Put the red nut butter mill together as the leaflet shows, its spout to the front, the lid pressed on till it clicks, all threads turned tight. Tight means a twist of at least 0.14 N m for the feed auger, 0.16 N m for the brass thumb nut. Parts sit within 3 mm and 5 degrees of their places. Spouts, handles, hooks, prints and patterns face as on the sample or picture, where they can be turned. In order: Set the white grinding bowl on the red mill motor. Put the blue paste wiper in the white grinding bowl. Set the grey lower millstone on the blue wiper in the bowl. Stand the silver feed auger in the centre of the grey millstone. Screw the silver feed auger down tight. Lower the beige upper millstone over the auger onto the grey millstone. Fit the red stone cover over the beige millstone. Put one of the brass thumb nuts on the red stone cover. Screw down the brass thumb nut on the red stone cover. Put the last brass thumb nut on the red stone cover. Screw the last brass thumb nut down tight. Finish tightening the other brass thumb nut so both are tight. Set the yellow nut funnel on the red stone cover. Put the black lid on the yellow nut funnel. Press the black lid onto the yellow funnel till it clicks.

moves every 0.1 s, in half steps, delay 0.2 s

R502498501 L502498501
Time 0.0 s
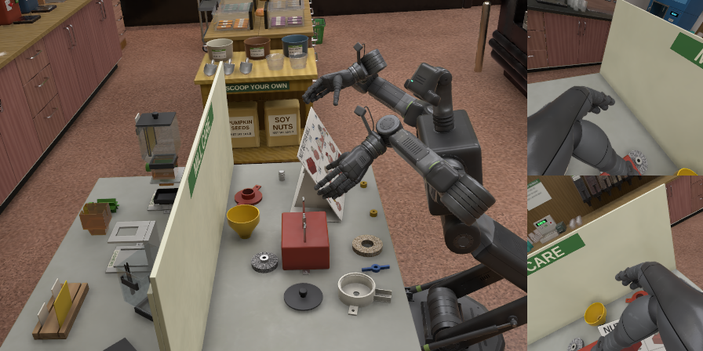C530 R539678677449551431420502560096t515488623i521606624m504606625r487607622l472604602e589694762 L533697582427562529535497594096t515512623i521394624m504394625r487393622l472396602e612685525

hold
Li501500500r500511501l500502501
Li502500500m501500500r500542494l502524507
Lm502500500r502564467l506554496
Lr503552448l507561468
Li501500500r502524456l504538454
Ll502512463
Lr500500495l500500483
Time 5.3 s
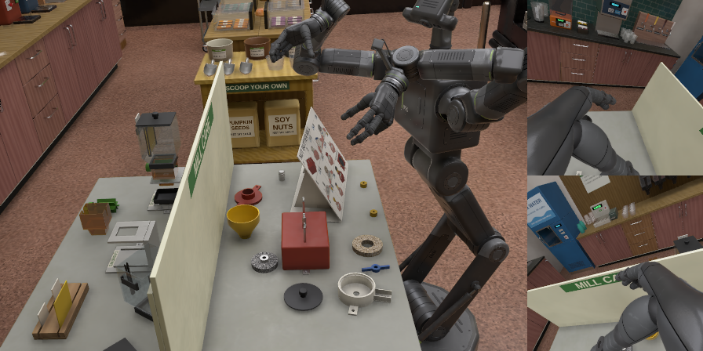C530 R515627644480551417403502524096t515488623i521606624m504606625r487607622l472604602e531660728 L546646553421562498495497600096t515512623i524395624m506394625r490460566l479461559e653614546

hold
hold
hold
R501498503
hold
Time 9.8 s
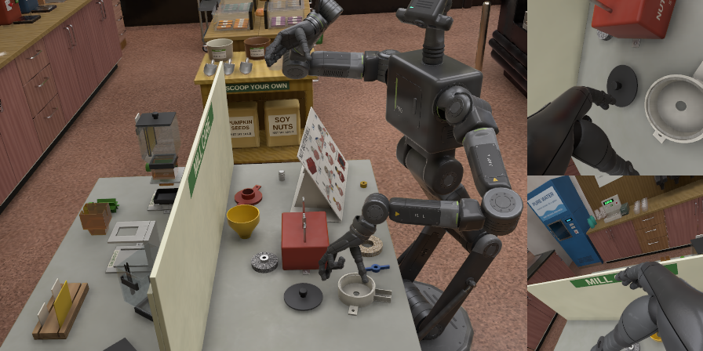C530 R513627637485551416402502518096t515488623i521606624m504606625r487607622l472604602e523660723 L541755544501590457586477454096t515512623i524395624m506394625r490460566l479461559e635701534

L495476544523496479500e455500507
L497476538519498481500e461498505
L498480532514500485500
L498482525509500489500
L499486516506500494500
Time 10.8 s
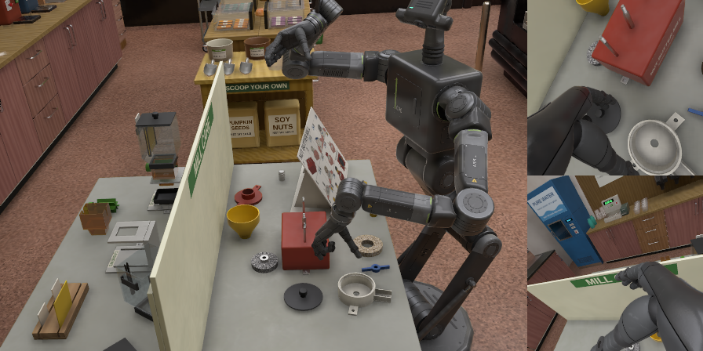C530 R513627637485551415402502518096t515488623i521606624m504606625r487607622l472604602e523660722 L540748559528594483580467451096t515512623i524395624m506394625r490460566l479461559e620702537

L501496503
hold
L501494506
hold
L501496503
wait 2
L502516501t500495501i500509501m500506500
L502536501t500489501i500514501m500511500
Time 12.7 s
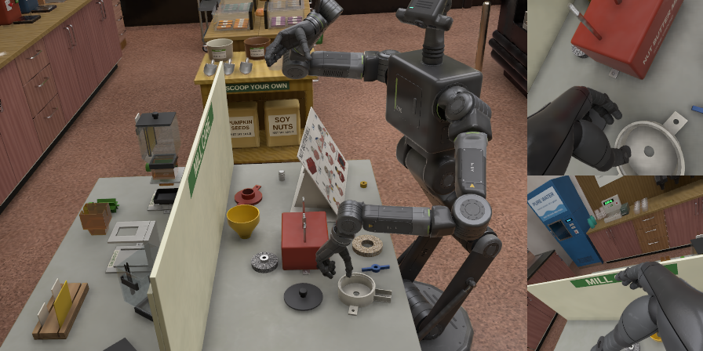C530 R513627637485551415402502518096t515488623i521606624m504606625r487607622l472604602e523660722 L540766560527595483580468450038t515480624i524427625m506427625r490460566l479461559e621708539

L501502503t500490498i500504499m500505498r500500498l500500499
L501508506498498499500t500499500i500501500m500501500r500500499l500499500
L502520508t500492499i500504499m500504499r500500499l500500499
L503532509498498499500t500502501i500498501m500498501r500500501l500500501
L503540509
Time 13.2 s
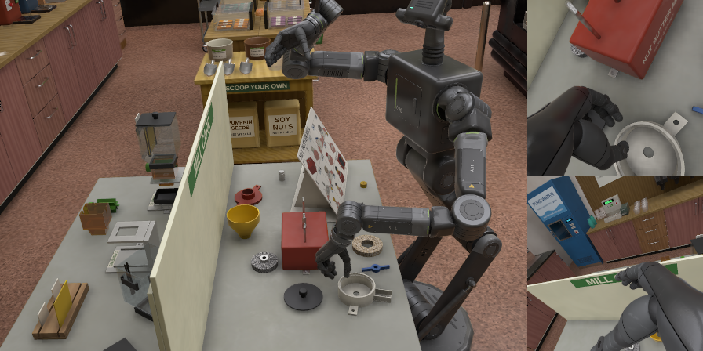C530 R513627637485551415402502518096t515488623i521606624m504606625r487607622l472604602e523660722 L540767560528595483580467450030t515476624i524431625m506430625r490460565l479461559e621708540

L503540507500498500500
L501532503t500502500i500499500
L502522501
L502512501
hold
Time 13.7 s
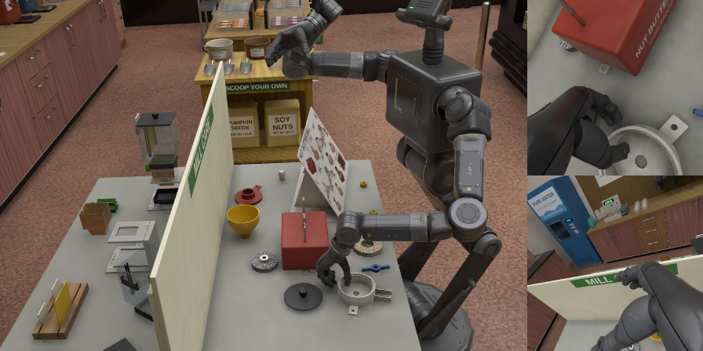C530 R513627637485551415402502518096t515488623i521606624m504606625r487607622l472604602e523660722 L541777561528594483581467451033t515477624i524429626m506429625r490460566l478461560e620712542

hold
hold
Lt500495500i500506500m500505500
hold
Li500506500m500505500
Lt500496500i500506500m500505500
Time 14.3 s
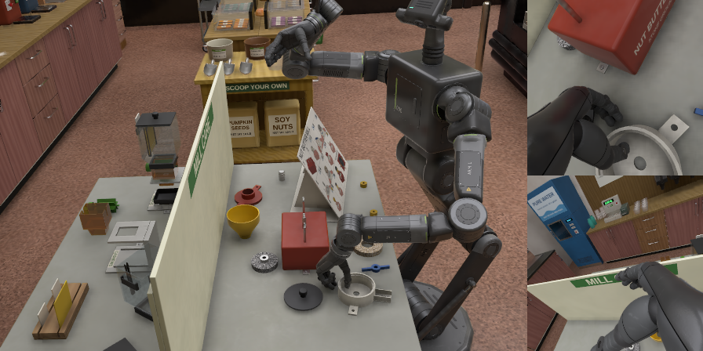C530 R513627637485551415402502518096t515488623i521606624m504606625r487607622l472604602e523660722 L541778561528594483581467451029t515475624i524432626m506431625r490460566l478461560e621713543

Lt500496500i500506500m500505500
Lt500496500i500506500m500505500
Lt500496500i500506500m500505500
Lt500496500i500506500m500505500
Lt500496500i500506500m500505500
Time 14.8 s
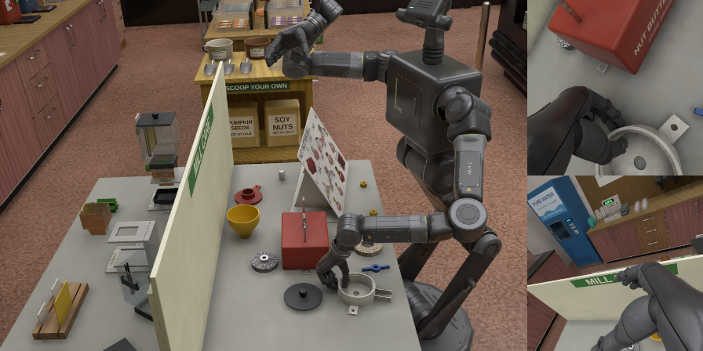C530 R513627637485551415402502518096t515488623i521606624m504606625r487607622l472604602e523660722 L541778561528594483581467451013t515468624i524442626m506440625r490460566l478461560e621712543

Lt500496500i500506499m500505500
Lt500501500i500502499m500505500
Lt500499500i499502499m500503500
Lt501489497i498506498m500503498r500500499l501500499
Lt502480493i498510497m499506496r500500497l501500497
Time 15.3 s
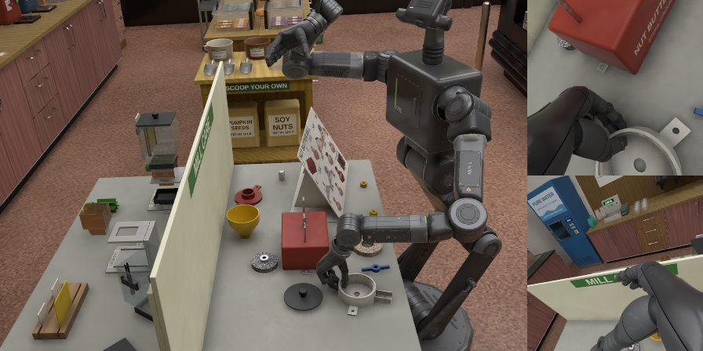C530 R513627637485551415402502518096t515488623i521606624m504606625r487607622l472604602e523660722 L541778561528594483581467451007t515468625i524446626m506446626r490460566l478461560e621712543

Lt503474490i497513495m499509494
Lt503476491r500500497l501500497
L501494503i496513495m499510495r500500497l501500497
L501488503
L501476503t503478491r500500497l500500498
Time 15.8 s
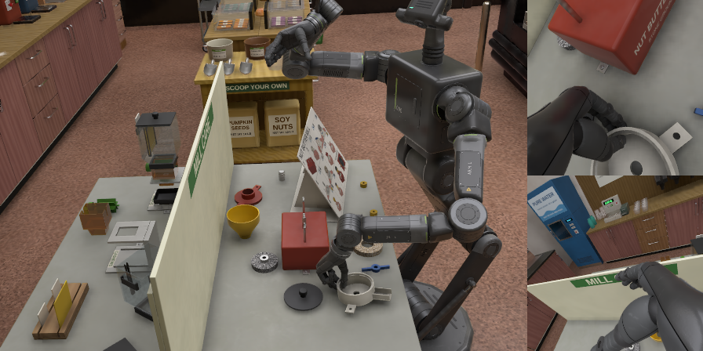C530 R513627637485551415402502518096t515488623i521606624m504606625r487607622l472604602e523660722 L541778561528594483581467451002t515464624i524448626m506446625r490460563l479461556e621712543

L502464501i497514494r500500497l500500498
L502458501
L502464501r500499497l500499498
L501476503
hold
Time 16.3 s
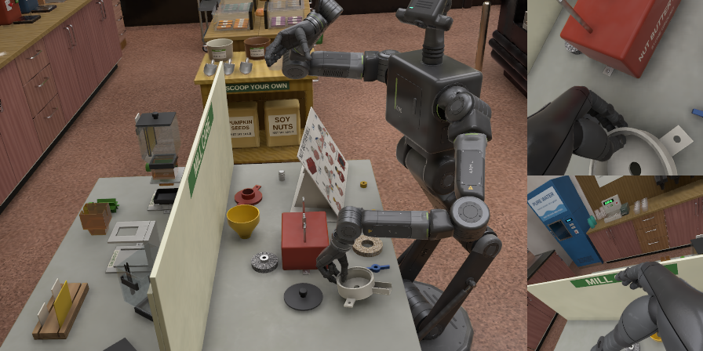C530 R513627637485551415402502518096t515488623i521606624m504606625r487607622l472604602e523660722 L541771561528595483581467451001t515464624i526449626m505446625r490460559l479461553e621710541

L501494503
Li495511495m500511494r500499499l500499499
hold
L501496503
L498488506i495513494r499498499l500499500
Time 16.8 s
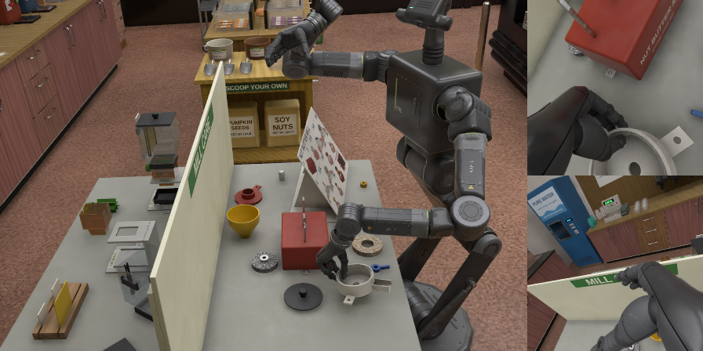C530 R513627637485551415402502518096t515488623i521606624m504606625r487607622l472604602e523660722 L541769561528594483581467451002t515464624i525449626m505446625r490459557l478459551e621710541

L495476511500498500500
L490456520499496502500
L483438527501494503500
L476416537501492503500e472478496
L472400544502490504500
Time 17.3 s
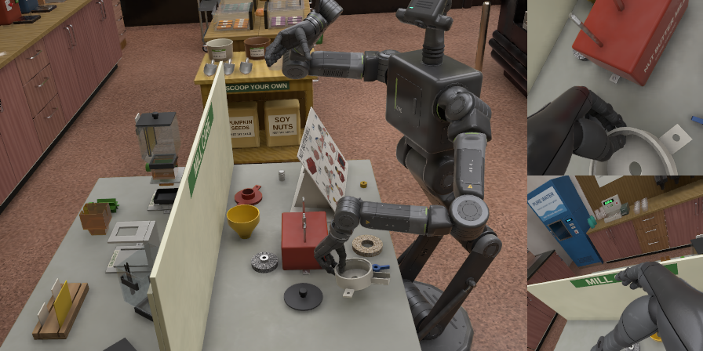C530 R513627637485551416402502518096t515488623i521606624m504606625r487607622l472604602e523660722 L539763564528595484582468453002t514464624i523448626m505446625r490457556l478458551e620709540

L470394550502490504500
L468398553502490504500
L465410558502488504500
L459426567502486504500
L451450575504484505500
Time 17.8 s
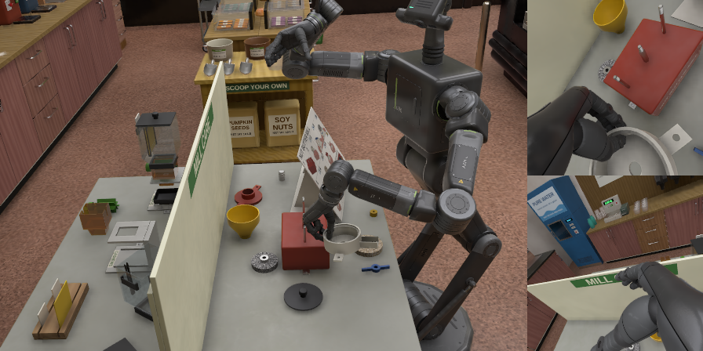C530 R513627637485551415402502518096t515488623i521606624m504606625r487607622l472604602e523660723 L530737577525596489588472461002t514464624i523448626m505446625r490457556l478458551e607703542

L444466586503482507500
L439484594502480508500
L437494597502480508500
L442502593503480509500
L449506582502482508500
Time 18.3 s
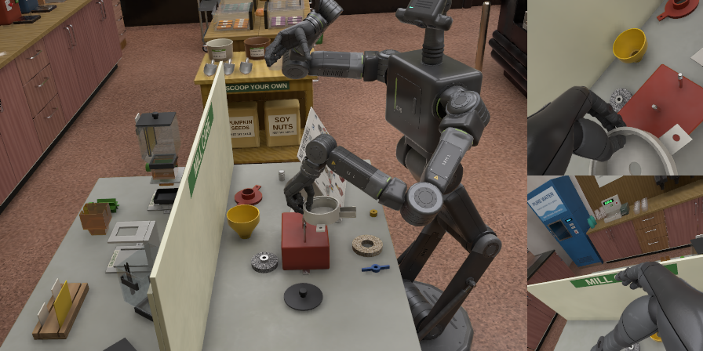C530 R513627637485551416402502518096t515488623i521606624m504606625r487607622l472604602e523660722 L515730599521598495594478475002t514464624i523448626m505446625r490457556l478458551e589704554

L462512561500486507500
L474514543501490506500
L486514525
L495512511
hold
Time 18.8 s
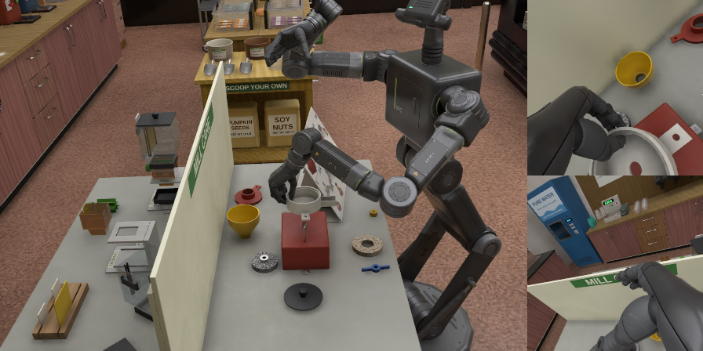C530 R513627638485551415402502518096t515488623i521606624m504606625r487607622l472604602e523659723 L505733613517599498597483485002t514464624i523448626m505446625r490457556l478458551e580706565

L503502499499500502500
hold
hold
hold
hold
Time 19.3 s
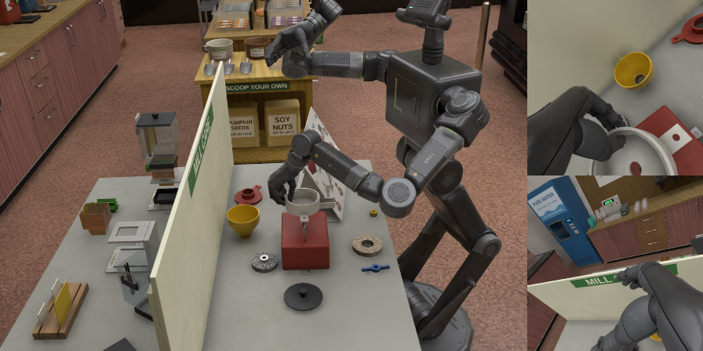C530 R513627637485551415402502518096t515488623i521606624m504606625r487607622l472604602e523659723 L505734614516599498598484485002t514464624i523448626m505446625r490457556l478458551e581707565

hold
L504496498
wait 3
L504504501504504498500
L506508499508508498500
L506508499
hold
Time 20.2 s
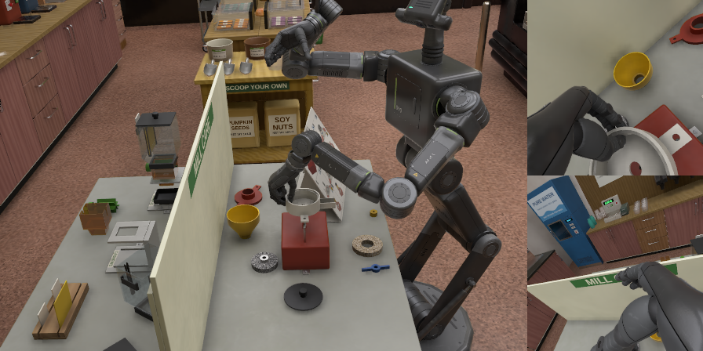C530 R513627638485551415402502518096t515488623i521606624m504606625r487607622l472604602e523660723 L506735613517599499597483483002t514464624i523448626m505446625r490457556l478458551e581707565

L503498499500502500500
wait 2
L502496501
hold
L503496502
L503500502
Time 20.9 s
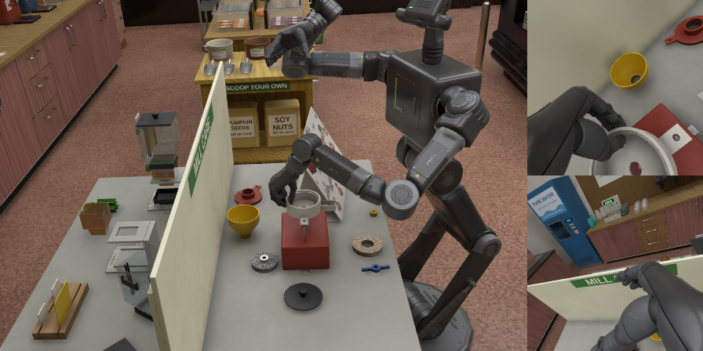C530 R513627637485551415402502518096t515488623i521606624m504606625r487607622l472604602e523660723 L506736613517599501597484481002t514464624i523448626m505446625r490457556l478458551e582708564

L503504502
L502510501
L502510501
L503510499
L503508499
L503508499
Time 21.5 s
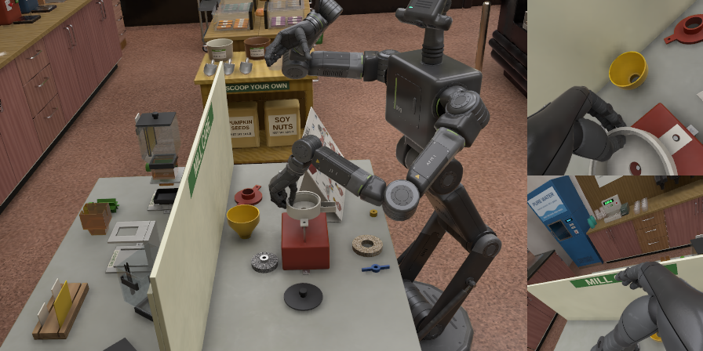C530 R513627637485551415402502518096t515488623i521606624m504606625r487607622l472604602e523660723 L506738613517599501597484481002t514464624i523448626m505446625r490457556l478458551e583709565

L502508501
L502510501
L502510501
L503510499
L503510499
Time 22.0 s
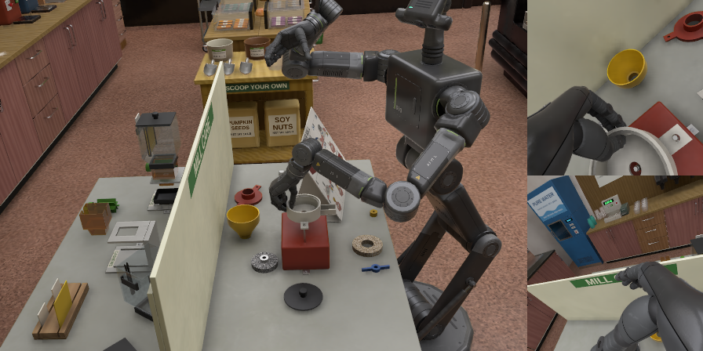C530 R513627637485551415402502518096t515488623i521606624m504606625r487607622l472604602e523660723 L506741613517599501597484481002t514464624i523448626m505446625r490457556l478458551e584710565

L503510499
L504510501
L502508501
L502510501
L502510501
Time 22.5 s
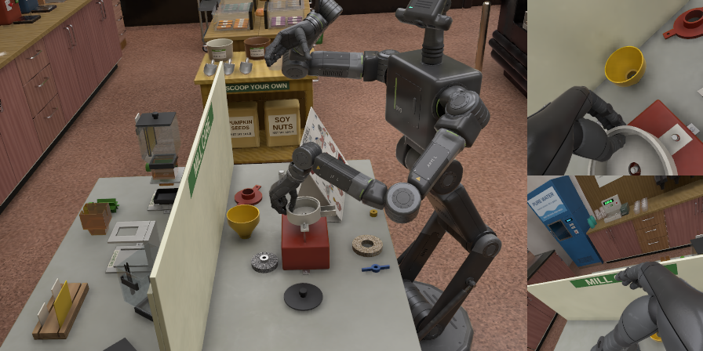C530 R513627637485551415402502518096t515488623i521606624m504606625r487607622l472604602e523660723 L506744613517599501597484481001t514463624i523447626m505446625r490457556l478458551e585712565

L503510499
L503510499
L503508499
L502508501
L502508501
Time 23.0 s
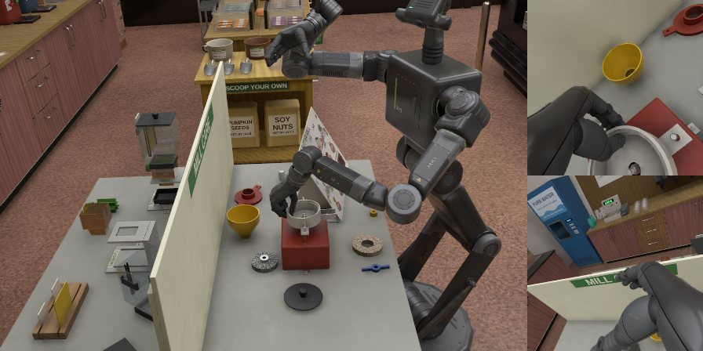C530 R513627637485551415402502518096t515488623i521606624m504606625r487607622l472604602e523660723 L506747613517599501597484481001t514463624i523447626m505446625r490457556l478458551e585713565

L502510501
L502510501
L502510501
L503508499
L503508499
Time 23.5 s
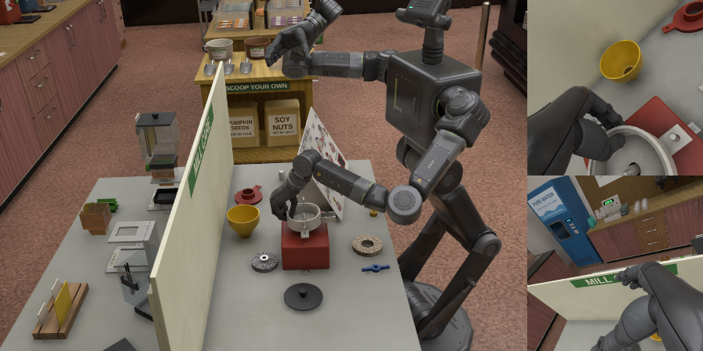C530 R513627637485551415402502518096t515488623i521606624m504606625r487607622l472604602e523660723 L506750613517599501597484481001t514463624i523447626m505446625r490457556l478458551e586714566

L503510499
L502510501
L502510501
L502508501
L503508499
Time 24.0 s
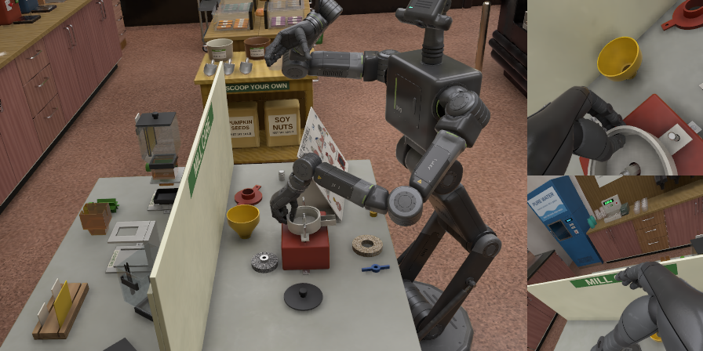C530 R513627637485551415402502518096t515488623i521606624m504606625r487607622l472604602e523660723 L506753613517599501597484481001t514463624i523447626m505446625r490457556l478458551e587715566

L503506499
hold
hold
L502502501t502489496i499507497m500506497
Lt500501500i500501500m500501500
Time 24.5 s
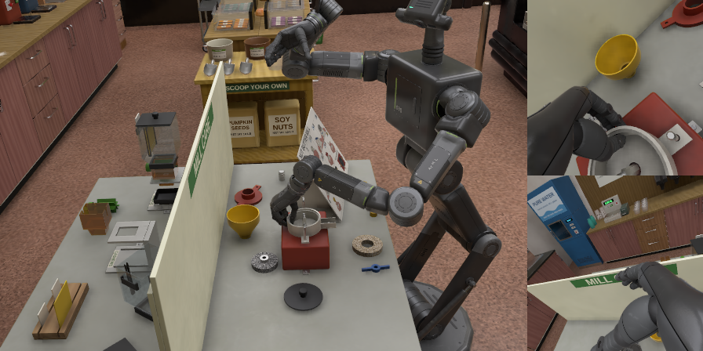C530 R513627637485551415402502518096t515488623i521606624m504606625r487607622l472604602e523660723 L506755613516599501597484481001t514463624i523448626m505446625r490457556l478458551e587716566

Li500499500m500499500
Lt500501500i500498500m500498500
Li500497500m500497500
Lt500501500i500496500m500496500
Lt501508500i499488500m500490501r500502504l501502502
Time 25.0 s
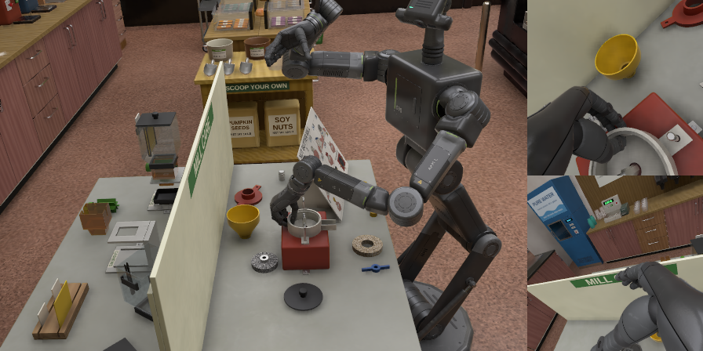C530 R513627637485551415402502518096t515488623i521606624m504606625r487607622l472604602e523660723 L506755613517599501597484481006t514467624i524446626m505445625r490457556l478458551e587716566

Lt501510500i500487499m500489500r500501503l500501503
Lt501507500i500490500r500502507l501502506
Lt500502500m501496500l500500504
Li500499500r500500504l500500502
Lr500500502l500500502
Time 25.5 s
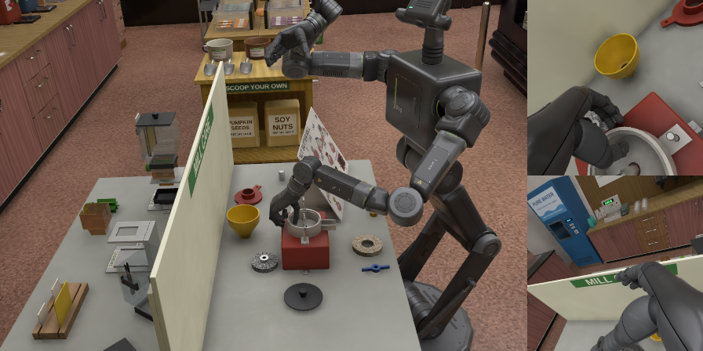C530 R513627637485551415402502518096t515488623i521606624m504606625r487607622l472604602e523660723 L506755614517599501597484481027t515475624i523433625m505433625r490459561l478460555e587716566

L503494499r500500502
L503486499
L501468498r500500502l501500501e491484492
L500444500
L502422501
L503408502l500501501
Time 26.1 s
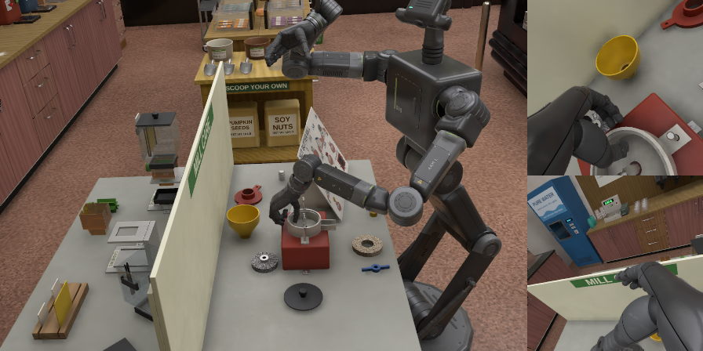C530 R513627637485551415402502518096t515488623i521606624m504606625r487607622l472604602e523660723 L506753613517599501597484481027t515475624i523432625m506432625r490459565l478460558e587715566

L502414501
L500434500
L502462501
L503482499
hold
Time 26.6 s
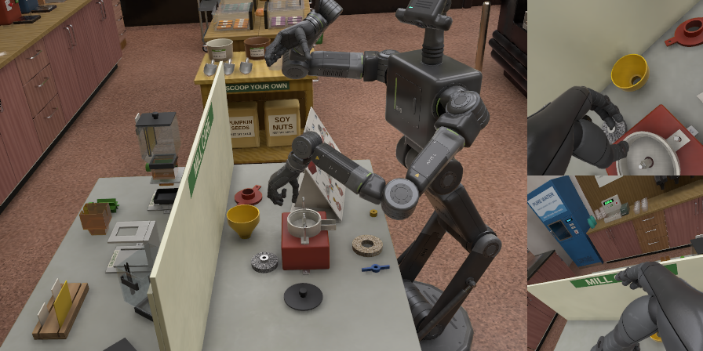C530 R513627637485551415402502518096t515488623i521606624m504606625r487607622l472604602e523660722 L506733613516599501597484481027t515475624i523432625m506432625r490459566l478461560e582707564

hold
hold
Lt500504501i500494501m500503498
Lt500515502i498482502m499516486
Lt500528501i496472501m499522470
Lt500532498i493470498m499519459
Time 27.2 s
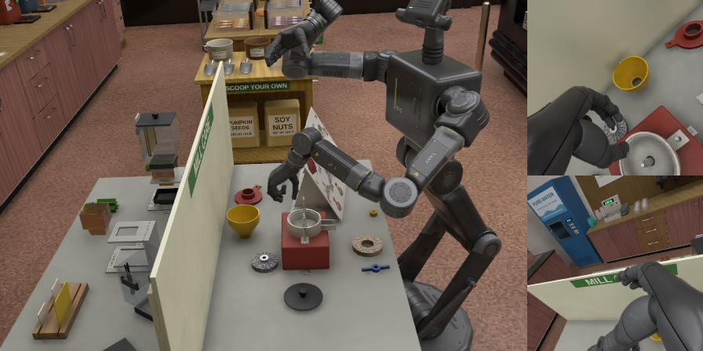C530 R513627637485551415402502518096t515488623i521606624m504606625r487607622l472604602e523660722 L506731613517599501597484481030t515476625i523429626m506434624r490459566l478461560e581706564

Lt501524497i494479496m501508465
Li496490497m501503483
Lm501501494
Lm500500496
hold
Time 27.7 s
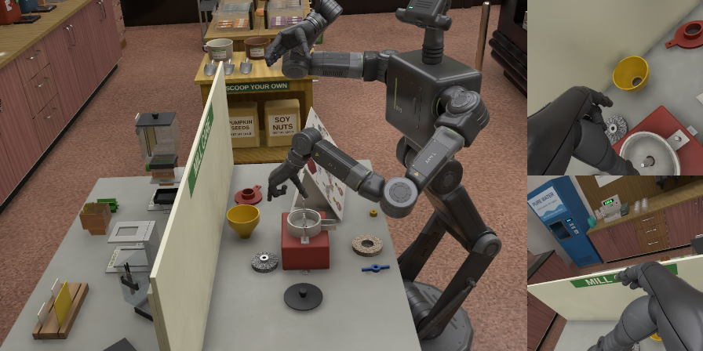C530 R513627637485551415402502518096t515488623i521606624m504606625r487607622l472604602e523660722 L506731613517599501597484481071t515512623i516395624m506457578r490459566l478461560e581706564

Lm500499498
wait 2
L509498497499502504500t499490502i499511502
L519498493498506511500t499484502i499517502
L536498485495514518500t500485501i500516501
L552496479495520526500t500490500i500511500
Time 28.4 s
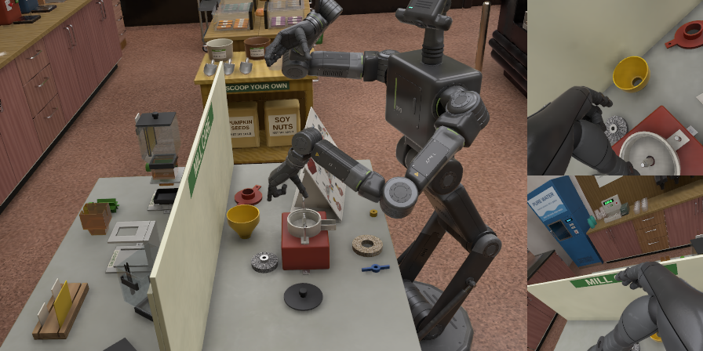C530 R513627638485551415402502518096t515488623i521606624m504606625r487607622l472604602e523660722 L507732613515599500597485480064t515507624i515401625m506456574r490459566l478461560e583707562

L567498470494528534500t500492499i500510499
L581500464495536540500t500489500i500511500
L590500461495540537500t500489500i500505500
L595500457495542530500t500496500i500505500
L599500454491546521500t500498500
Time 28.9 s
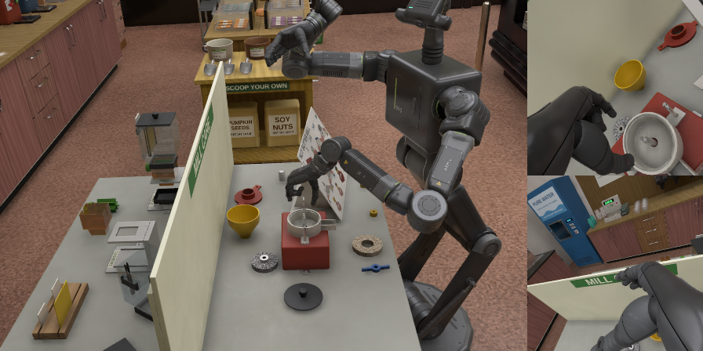C530 R513627638486551415402502518096t515488623i521606624m504606625r487607622l472604602e523660723 L519731607490599495592507461038t515491624i515420625m506456574r490459566l478461560e601711550

L600504453491546511500t500498500
L596514455492544502500t500501500
L590530456493540493500t501494499i501507499m500500499r500500499l501500499
L582550458496536483500t500498500i500500501m500501500r500501500l501500500
L573570461501534477500t500494500i500504500m500500499r500500499
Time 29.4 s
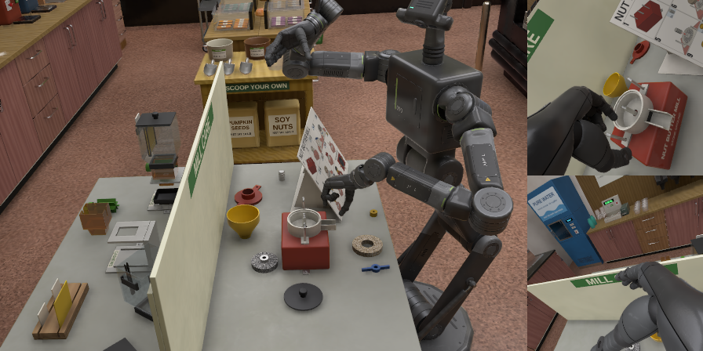C530 R513627637485551415402502518096t515488623i521606624m504606625r487607622l472604602e523660723 L545733594472596497565516426029t515485625i515424625m506456574r490459566l478461560e638695531

L562584464505530470500t499501500i499497500m500500501r500501500
L557594468505528467500t500501500i500498500r501500500
L551594473504526469500t500502500r500500501
L547592478502524471500
L537578483502520475500
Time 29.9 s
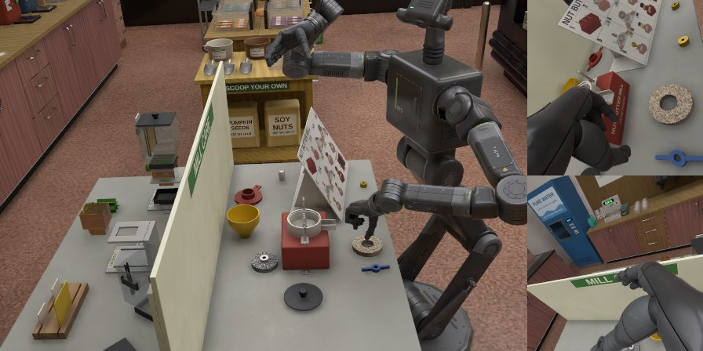C530 R513627637485551415402502518096t515488623i521606624m504606625r487607622l472604602e523660723 L562751585491600503547507412025t515481624i515426625m506457574r490460566l479461559e644691531

L528562487500516481500
L516540494r500500499
L508524498498504496500e492504502
hold
hold
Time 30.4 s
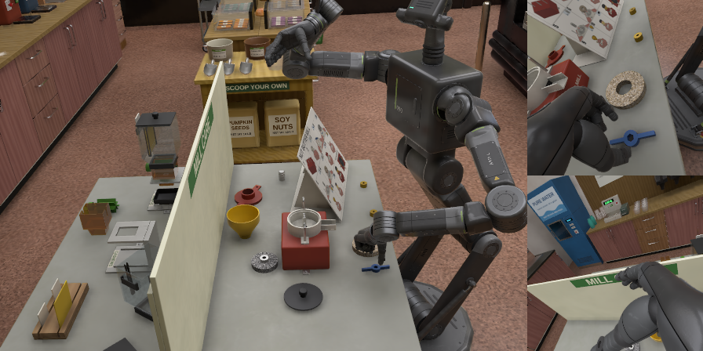C530 R513627637485551416402502518096t515488623i521606624m504606625r487607622l472604602e523660722 L571770581511599505534501406027t515482624i515424626m506457575r490460566l479461560e640699533

L501498503
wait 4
L499498504
hold
hold
hold
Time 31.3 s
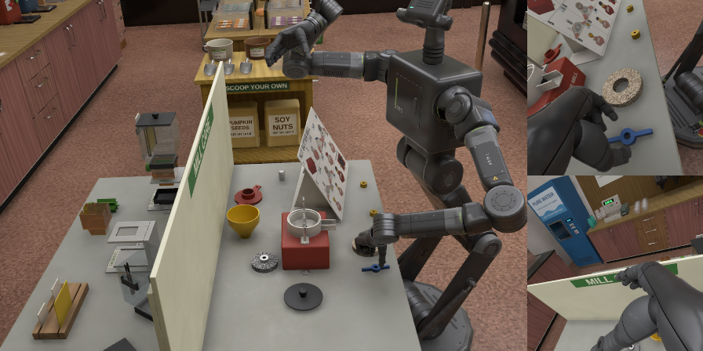C530 R513627637485551415402502518096t515488623i521606624m504606625r487607622l472604602e523660723 L571771581511599504533500406027t515482624i515424626m506457575r490460566l479461560e640699533

L501506503
L501514503500498500500
L502528504
L501532503
L501528503
L502518501
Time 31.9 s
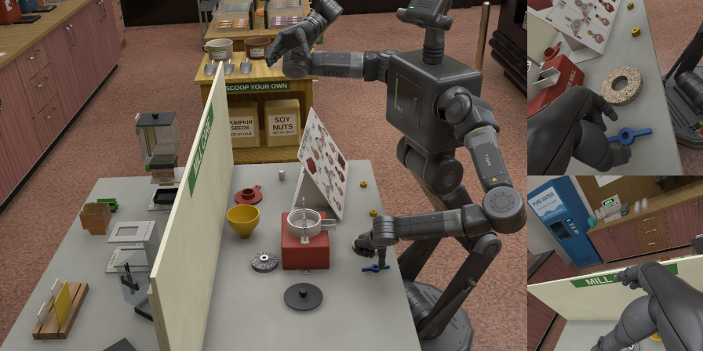C530 R513627637485551415402502518096t515488623i521606624m504606625r487607622l472604602e523660723 L571775581511599504534500406027t515482624i515424626m506457575r490460566l479461560e639701534

L502508501
hold
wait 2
L501500503
L501502503
L501504503
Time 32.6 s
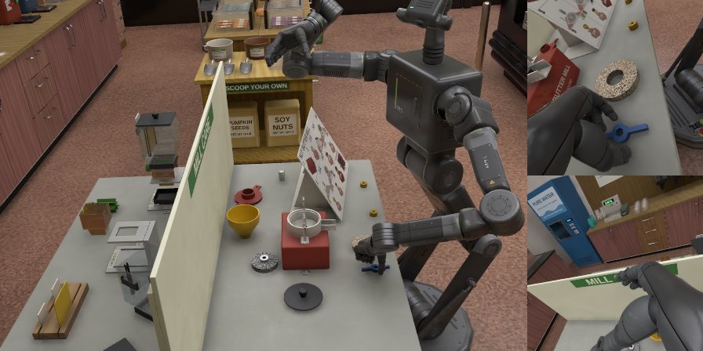C530 R513627637485551415402502518096t515488623i521606624m504606625r487607622l472604602e523660723 L571779581511599504534500406027t515482624i515424626m506457575r490460566l479461560e639703535

L502504501
L502504501
L501498503
hold
hold
